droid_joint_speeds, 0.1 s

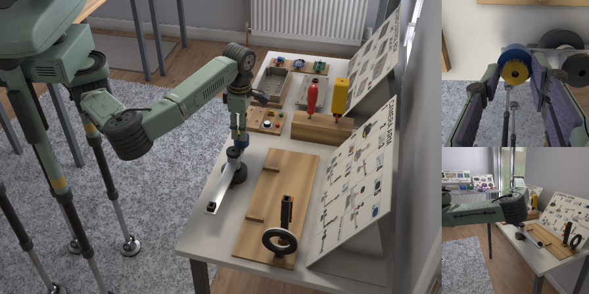R joints 58 102 -78 111 -74 97 64, 674 -4 117, 0 0 -100, -15 -99 0, 37. Torso joints 589. Base. Camera 810 -1052 975, -14 74 -66, 99 14 -5

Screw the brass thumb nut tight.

[0.00, 0.12, -0.09, 0.04, 0.02, -0.11, -2.00, 0.69, 0.010, 0.000, 0.000, 0.00]
